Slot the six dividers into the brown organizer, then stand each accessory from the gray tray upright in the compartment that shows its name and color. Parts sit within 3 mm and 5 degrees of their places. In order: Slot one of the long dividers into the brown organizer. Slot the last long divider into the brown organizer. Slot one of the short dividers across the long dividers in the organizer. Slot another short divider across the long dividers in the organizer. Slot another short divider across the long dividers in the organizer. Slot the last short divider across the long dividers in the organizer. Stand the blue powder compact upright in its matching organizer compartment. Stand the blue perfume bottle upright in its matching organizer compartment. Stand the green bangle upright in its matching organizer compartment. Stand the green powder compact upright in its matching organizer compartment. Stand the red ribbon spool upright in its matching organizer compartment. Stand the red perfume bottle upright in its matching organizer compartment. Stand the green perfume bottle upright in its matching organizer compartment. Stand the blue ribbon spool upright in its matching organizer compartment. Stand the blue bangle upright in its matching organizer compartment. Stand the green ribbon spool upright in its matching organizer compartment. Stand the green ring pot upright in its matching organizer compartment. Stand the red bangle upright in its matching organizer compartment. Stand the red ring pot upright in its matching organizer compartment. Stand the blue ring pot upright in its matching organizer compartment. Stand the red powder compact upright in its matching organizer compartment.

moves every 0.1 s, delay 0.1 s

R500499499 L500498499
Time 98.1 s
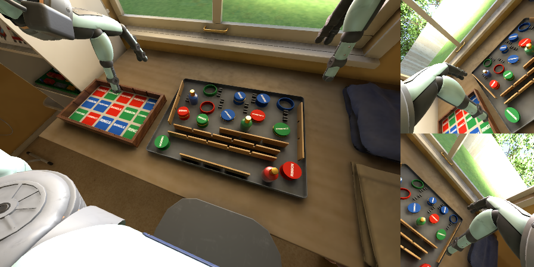C560 R544539304500600500531500595081t513490603i518589604m503590605e603501244 L458546311500600500469500405081t513510603i518411604m503410605e380525282

R500496498 L500496498
R500490497e498490496 L500490497e500491497
R500483496501500500500e497480492 L500483497501500500500e499481494
R500476496e496475492 L500477496e499477495
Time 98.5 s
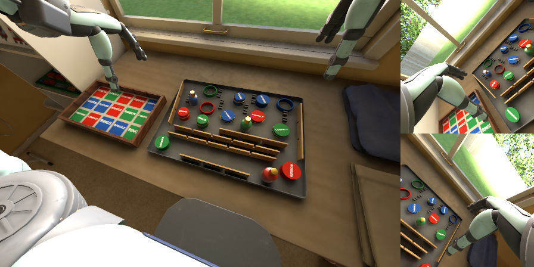C559 R545539305500600500531500595081t513490603i518589604m503590605e602500243 L458545312500600500469500405081t513510603i518411604m503410605e380524282

R500473496e495475493 L500474496501500500500e501478499
R500475498e495477494 L500475498e501479500
R501478500e496478495 L501477500e501480500
R501479501e496478495 L501478500e501479499
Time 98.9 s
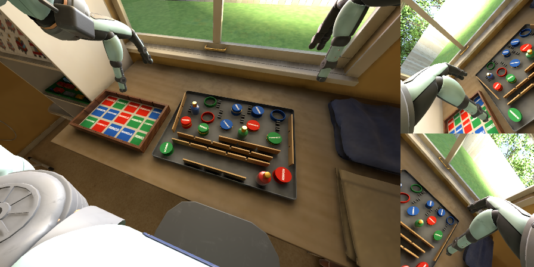C556 R547539311500600500531500595081t513490603i518589604m503590605e602500246 L460546318500600501469501405081t513510603i518411604m503410605e382526288

R500481500e496479496 L500480499e500480498
R500481498e497480496 L500480499e500480498
R501479498e497480496 L500480499e500479498
R501478499e497479496 L501478499e501479498
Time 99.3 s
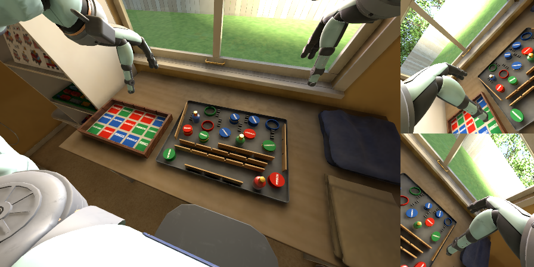C554 R549542315500600500531500595081t513490603i518589604m503590605e603503249 L462548323500600501469501405081t513510603i518411604m503410605e384528292

R501480499e497480497 L501479499e501480499
R501480500e497480497 L501480499e501479499
R501479500e497479497 L501479500500500500500e501478498
R501480499e497479497 L501479500e501478498
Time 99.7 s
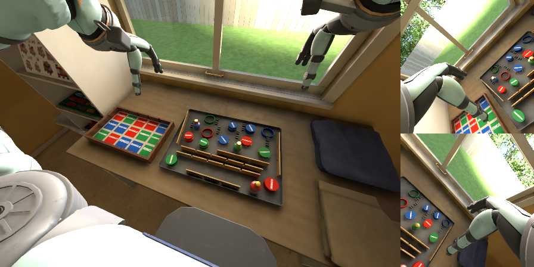C552 R551544321500600500531500595081t513490603i518589604m503590605e603503252 L464550329500600500469501405081t513510603i518411604m503410605e386528296

R500482499e497480498 L501481499500500500500e500479498
R501486500500500500500e498482500 L501485499e500480497
R501492500e499489501 L501492500e500487498
R501498500
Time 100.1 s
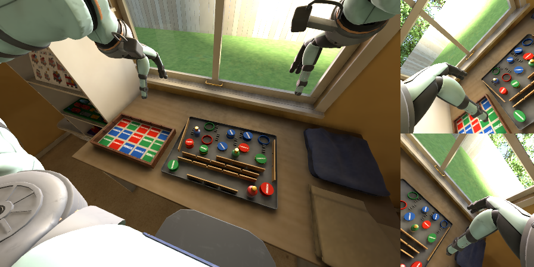C550 R552548326500600500532500595081t513490603i518589604m503590605e603505255 L466554334500600500469500405081t513510603i518411604m503410605e387529299

hold
hold
R500497498500500500500 L500497498500500500500
hold
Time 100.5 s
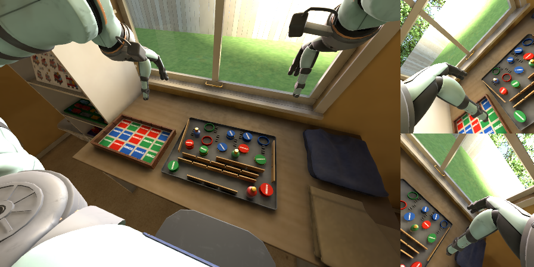C550 R552548326500600500532500595081t513490603i518589604m503590605e603505255 L466554334500600500469500405081t513510603i518411604m503410605e387529298

R504498492500499500500 L505502498t500495501i500505501m500505500
R513499483500498500500 L516511501t500490501i500510501m500511500
R523501475500496500500 L526521502t500489501i500512501m500512500
R531502467500495500500 L534529502t500488500i500512500m500512500
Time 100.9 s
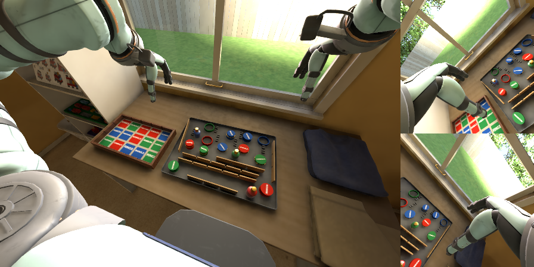C550 R558548320500600500528500596081t513490603i518589604m503590605e609506249 L472560335500600500469500405069t513502605i518421606m503420605e392532305

R535503461500494500500 L538534500500501500500t500489500i500511500m500512500
R535503459500492500500 L538537498t500489500i500511500m500512500
R535503458499491500500 L536540497t500488500i500511500m500512500
R535503458499492500500 L534541496t500489500i500512500m500512500
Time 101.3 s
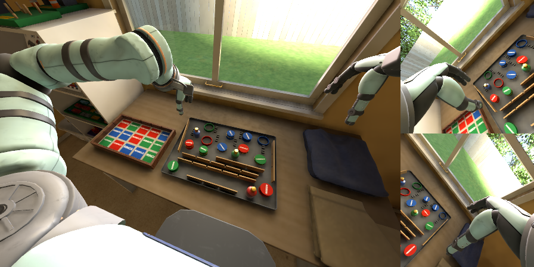C550 R572550303500600501517499598081t513490603i518589604m503590605e621514227 L488577335500600499468499405041t513488605i518435606m504434605e405541319

R534503458499492500500 L531543495t500490500i500513500m500512500
R534504458499491500500 L529545494t500490500i500506500m500508500
R535505459499491500500 L527546494t500491500i500506500m500506500
R535506459499492500500 L524547494t500496500e527540507
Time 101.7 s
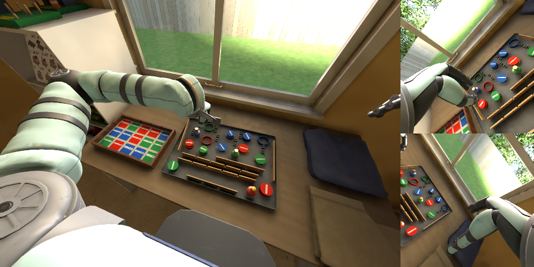C550 R588553286499600501505499600081t513490603i518589604m503590605e624524199 L501597333500600500468499405018t513476605i518445606m504446605e420554326

R533507460499493500500 L521549494t500500499m500501500e523542503
R531507463499493500500 L518550494t500494498i500505498m500503499e519541499
R527508468499494499500e486521465 L515551495t500498500i500501500m500501500
R520511475499496499500 L512552496
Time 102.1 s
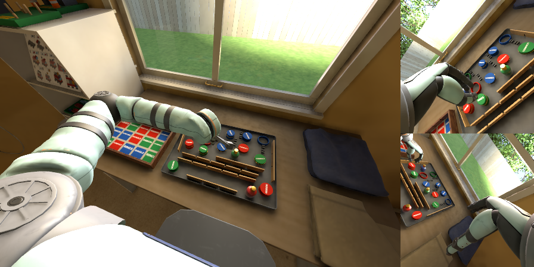C550 R602557270500600500494500600081t513490603i518589604m503590605e617534178 L510619331500600500468500405010t513472604i518450605m504449605e429572326

R512510483499498500500 L509552496
R505504492 L505550497i500499500
L502544499
L500536500
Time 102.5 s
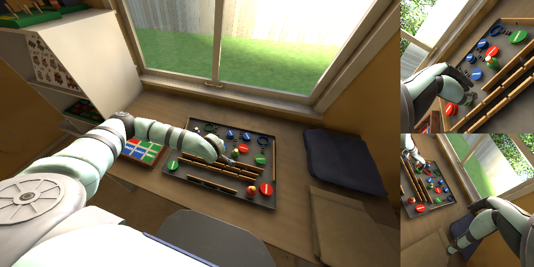C550 R606560266499600500492500600081t513490603i518589604m503590605e615537173 L514641330500600500468500405012t513473605i518449606m504448605e433586322

L499526500
L499511499
L498501499500501500500
hold
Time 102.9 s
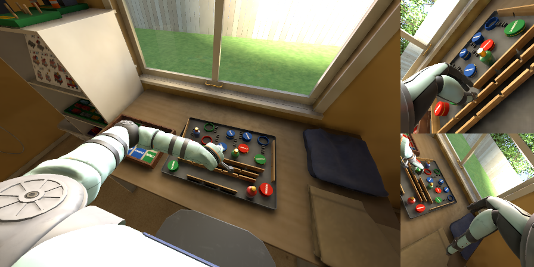C550 R606560266500600499493501600081t513490603i518589604m503590605e615537173 L514648329500600500467500405012t513473605i518448606m504448605e434590320

hold
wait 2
R497497499 L498497500
R497496499 L498497500
hold
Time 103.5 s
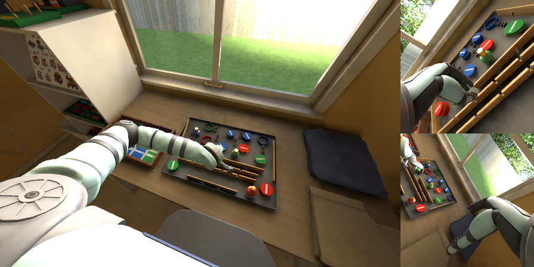C550 R605560266500600499493501600081t513490603i518589604m503590605e615537173 L514648330500600500467499406012t513473605i518448606m504448605e433589320

hold
hold
Le497512493
Le493531480
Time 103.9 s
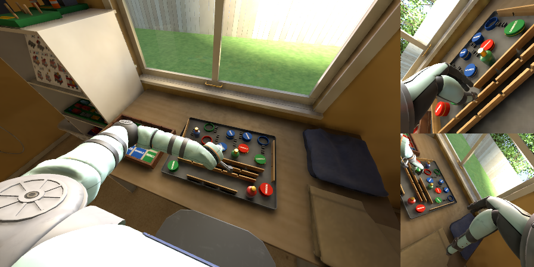C550 R605560266500600499493501600081t513490603i518589604m503590605e615537174 L514648330500600499467499406012t513473605i518448606m504448605e432591319

Le493542470
L499499499e497543465
L499499499e501542461
Le506539458
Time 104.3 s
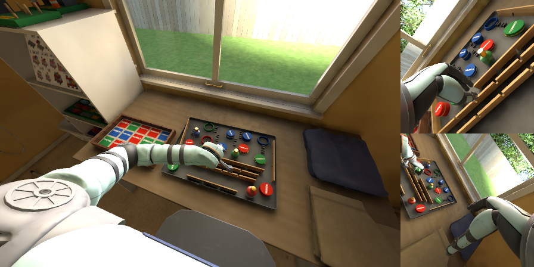C550 R605559266500600499493500600081t513490603i518589604m503590605e615537174 L514648330500600499467499406012t513473605i518448606m504448605e431609304

Le510535457
Le510524467
hold
L499499500
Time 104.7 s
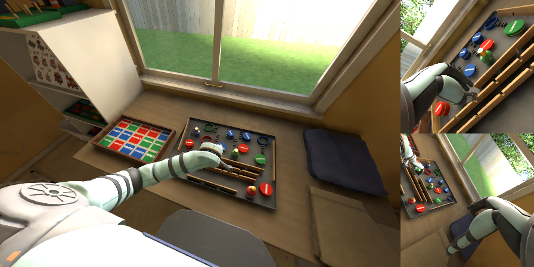C550 R605560266500600500493500600081t513490603i518589604m503590605e615537174 L514648330500600499467499406012t513473605i518448606m504448605e434620292

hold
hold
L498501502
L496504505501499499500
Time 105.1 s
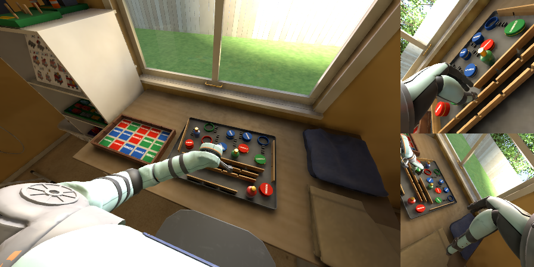C550 R605560266500600499493501600081t513490603i518589604m503590605e615537174 L514648330500600499467499406012t513473605i518448606m504448605e434619291

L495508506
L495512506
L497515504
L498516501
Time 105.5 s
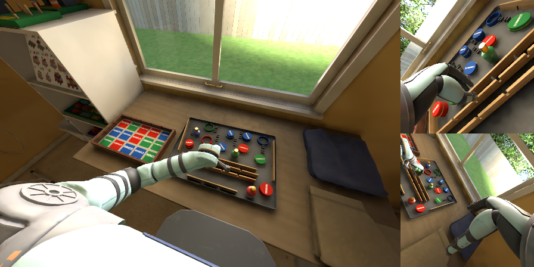C550 R605560266500600499493501600081t513490603i518589604m503590605e615537174 L512654333500600500468500405012t513473605i518448606m504448605e432619292

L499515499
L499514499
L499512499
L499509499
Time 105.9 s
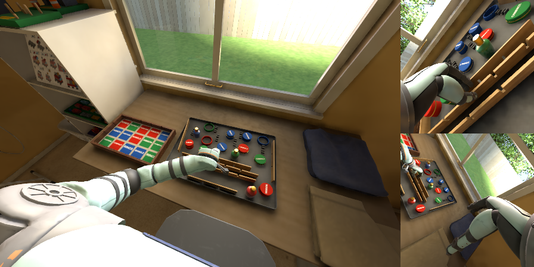C550 R605560266500600499493500600081t513490603i518589604m503590605e615537174 L512661333500600500468500405012t513473605i518448606m504448605e432619291

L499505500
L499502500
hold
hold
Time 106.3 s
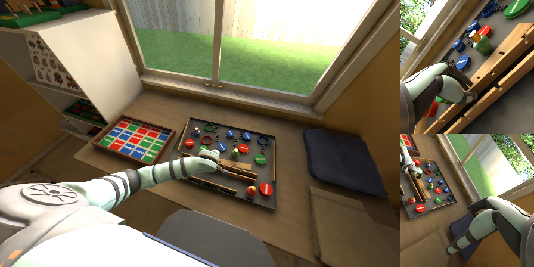C550 R605560266500600499493501600081t513490603i518589604m503590605e615537174 L512663333500600500468500405012t513473605i518448606m504448605e432619291

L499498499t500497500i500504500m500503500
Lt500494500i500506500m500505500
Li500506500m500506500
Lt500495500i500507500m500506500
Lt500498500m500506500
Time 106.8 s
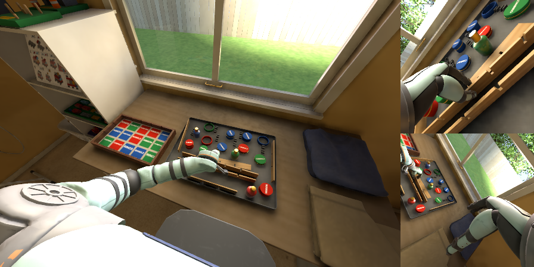C550 R605560266500600499493500600081t513490603i518589604m503590605e615537174 L512663333500600500468500405003t513469605i518453606m504453606e432619291

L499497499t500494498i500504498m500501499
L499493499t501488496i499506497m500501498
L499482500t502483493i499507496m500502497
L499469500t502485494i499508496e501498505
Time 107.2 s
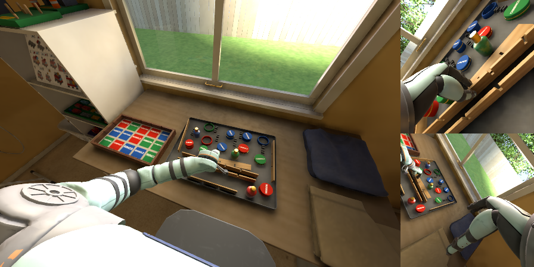C550 R605560266500600499493501600081t513490603i518589604m503590605e615537174 L512661333500600500468500405001t513468605i518455606m503454605e432619291

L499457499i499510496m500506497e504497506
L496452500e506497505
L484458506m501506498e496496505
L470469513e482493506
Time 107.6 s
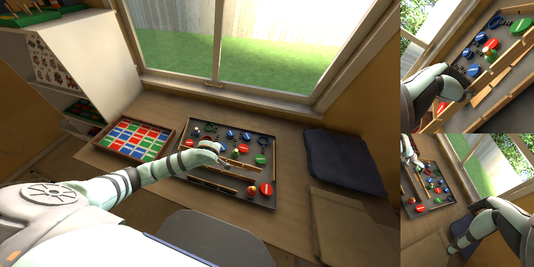C550 R605559266500600499493500600081t513490603i518589604m503590605e615537174 L512645333501600500468501405000t513467604i517454606m503454605e433618293

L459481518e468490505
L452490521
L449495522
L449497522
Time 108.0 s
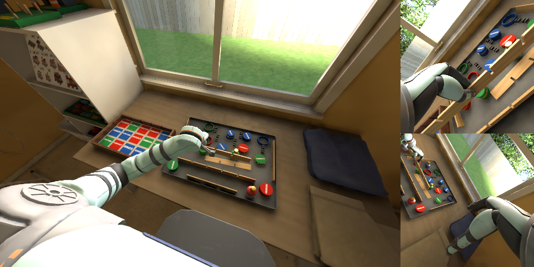C550 R605559266500600499493500600081t513490603i518589604m503590605e615537174 L495636340501600500468501405000t513467604i517455606m504455605e420614294

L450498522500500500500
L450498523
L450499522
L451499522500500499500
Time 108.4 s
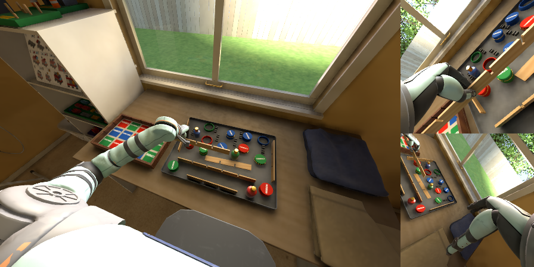C550 R605559266500600500493500600081t513490603i518589604m503590605e615537174 L471635352501600500467500405000t513467604i517455606m504455605e398604291

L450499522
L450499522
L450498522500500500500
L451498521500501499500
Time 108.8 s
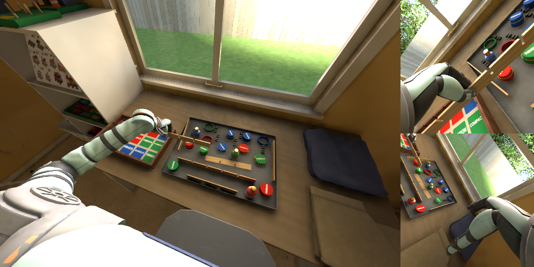C550 R605559266500600499493501600081t513490603i518589604m503590605e615537174 L449636361502600500467500406000t513467604i517455606m504455605e387594287

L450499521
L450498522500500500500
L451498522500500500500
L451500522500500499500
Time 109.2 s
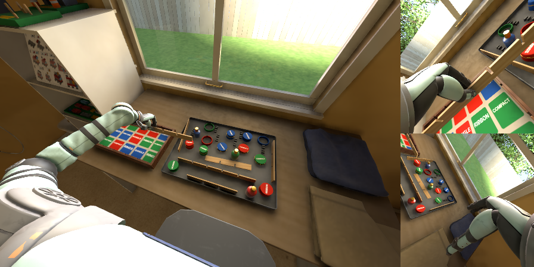C550 R605559266500600499493500600081t513490603i518589604m503590605e615537174 L427636371503600499466500406000t513467604i517455606m504455605e382587286

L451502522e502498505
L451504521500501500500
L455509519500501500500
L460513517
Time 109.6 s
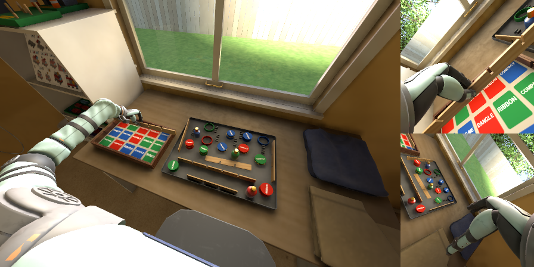C550 R605559266500600499493500600081t513490603i518589604m503590605e615537174 L406638381505600499465501406000t513467604i517455606m504455605e385587290

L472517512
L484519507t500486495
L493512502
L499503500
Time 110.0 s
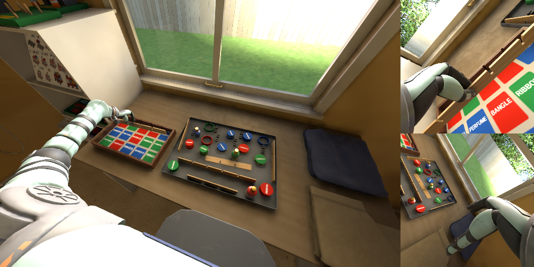C550 R605559266500600499493501600081t513490603i518589604m503590605e615537174 L395646386506600499465501406000t513467604i517455606m504455605e390590294

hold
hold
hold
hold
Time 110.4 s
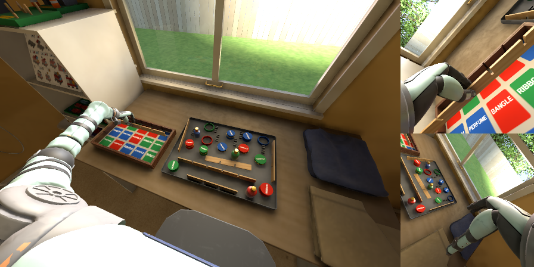C550 R605559266500600499493501600081t513490603i518589604m503590605e615537174 L395646386505600499465501406000t512468604i517455605m504455605e390590294

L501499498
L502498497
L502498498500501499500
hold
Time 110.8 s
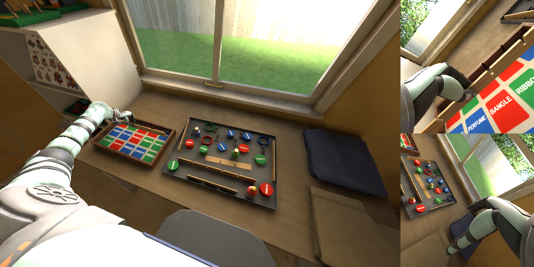C550 R605559266500600499493501600081t513490603i518589604m503590605e615537174 L395646385505600499465501406000t512468604i517455605m504455605e390590294

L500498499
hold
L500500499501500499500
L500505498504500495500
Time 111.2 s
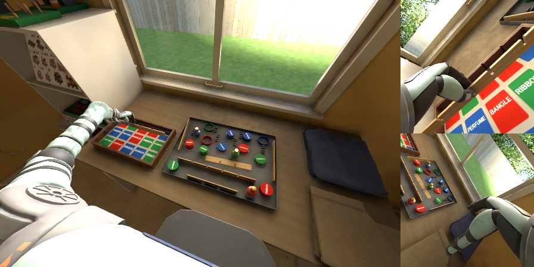C550 R605559266500600499493501600081t513490603i518589604m503590605e615537174 L395647386506600499465501406000t512468604i517455605m504455605e390591294

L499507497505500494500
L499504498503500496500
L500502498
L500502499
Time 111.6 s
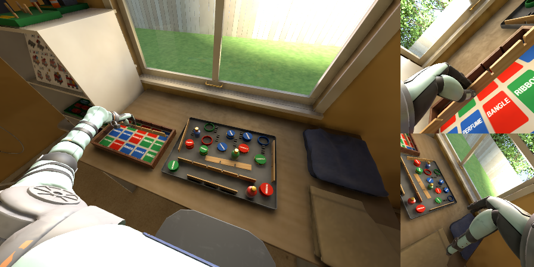C550 R605559266500600499493501600081t513490603i518589604m503590605e615537174 L396649385513599504465508407000t512468604i517455605m504455605e391593293

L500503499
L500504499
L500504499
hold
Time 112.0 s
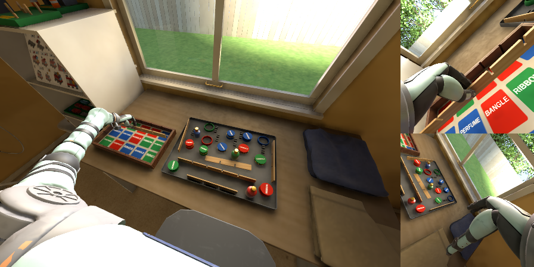C550 R605559266500600499493501600081t513490603i518589604m503590605e615537174 L395652385512599503465508407000t512468604i517455605m504455605e392594293

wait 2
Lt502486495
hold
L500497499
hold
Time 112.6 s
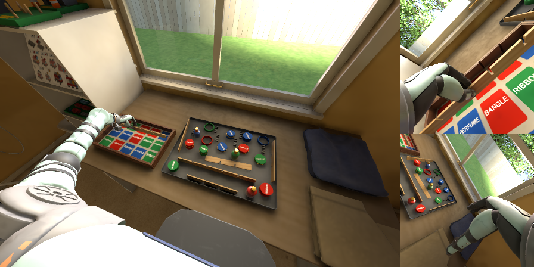C550 R605559266500600499493501600081t513490603i518589604m503590605e615537174 L395652385512599504465508407000t513468604i517455605m504455605e392594293

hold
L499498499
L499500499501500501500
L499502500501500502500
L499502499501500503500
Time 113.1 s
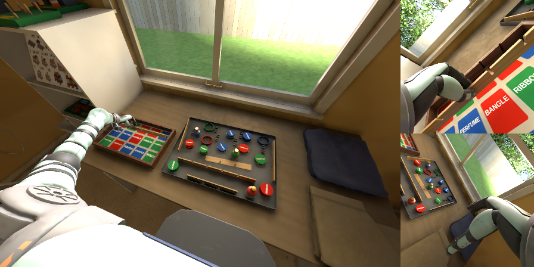C550 R605559266500600499493501600081t513490603i518589604m503590605e615537174 L395652385511599504465508407000t513468604i517455605m504455605e392595293

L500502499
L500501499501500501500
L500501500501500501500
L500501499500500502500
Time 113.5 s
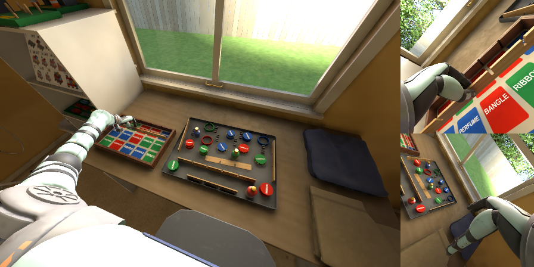C550 R605559266500600499493501600081t513490603i518589604m503590605e615537174 L395654385509599505464508407000t513468604i517455605m504455605e393595293

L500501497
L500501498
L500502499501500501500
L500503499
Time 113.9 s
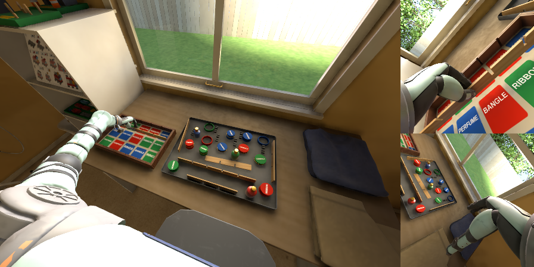C550 R605559266500600499493501600081t513490603i518589604m503590605e615537174 L395655385507600505464507407000t513468604i517455605m504455605e393596293

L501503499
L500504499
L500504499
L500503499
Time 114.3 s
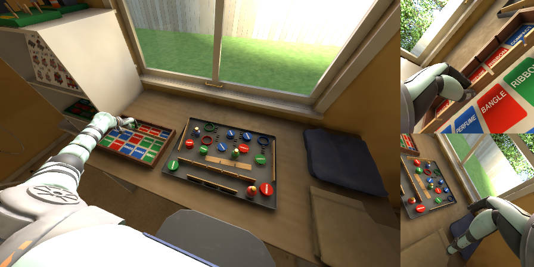C550 R605559266500600499493501600081t513490603i518589604m503590605e615537174 L395658385506600506464508407000t513468604i517455605m504455605e394597293

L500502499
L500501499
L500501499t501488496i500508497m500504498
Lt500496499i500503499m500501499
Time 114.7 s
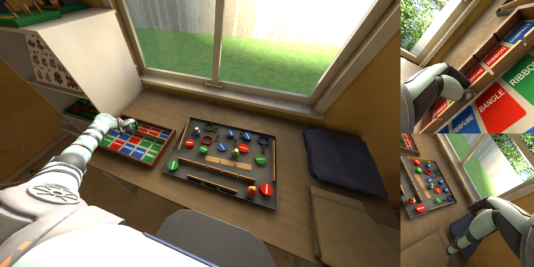C550 R605559266500600499493501600081t513490603i518589604m503590605e615537174 L395660385506600506464508407000t513468604i517455605m504455605e395597293

L500499499t500501500i500499500m500499500
Lt500501500m500499500
Lt500502500i500498500m500498500
Lt500502500i500498500m500498500
Lt500505500i500494500m500495500
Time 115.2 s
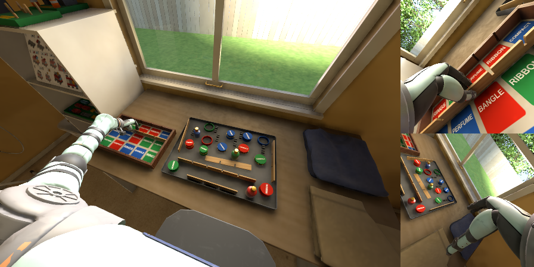C550 R605559266500600499493501600081t513490603i518589604m503590605e615537174 L395660385506600506464508407005t513470605i517452606m504452605e395597294

Lt500504500m500495500
hold
hold
hold
hold
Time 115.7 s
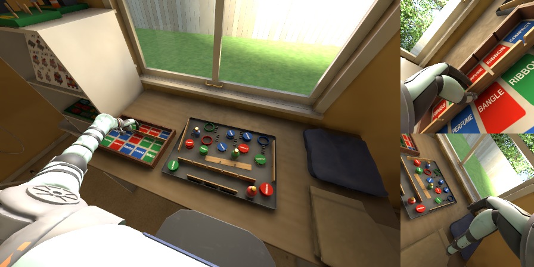C550 R605559266500600499493501600081t513490603i518589604m503590605e615537174 L395660385506600506464508407014t512474605i517447606m504447605e395598294

L500484499
L502469498
L514463491
L528466484
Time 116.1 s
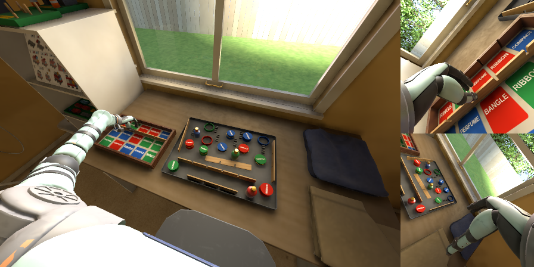C550 R605559266500600499493501600081t513490603i518589604m503590605e615537173 L396652385506600506464508407014t512474605i517447606m504447605e392595291

L539475478
L546485474
L549492473499500500500
L550495474
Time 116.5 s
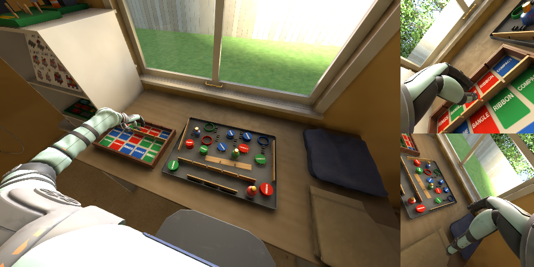C550 R605559266500600499493501600081t513490603i518589604m503590605e615537174 L416643374505600506465507407014t512474605i517447606m504447605e382591282

L550497474e504513492
L549498473499499499500
L549498473499499500500
L549498473
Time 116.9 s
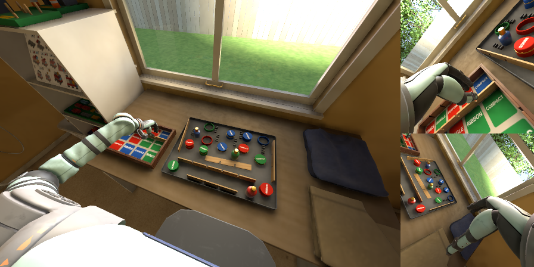C550 R605559266500600499493501600081t513490603i518589604m503590605e615537174 L438642363504600505466506406014t512474605i517447606m504447606e385597279

L549498474499500500500
L549498474499499500500
L549499473499499501500
L549499474
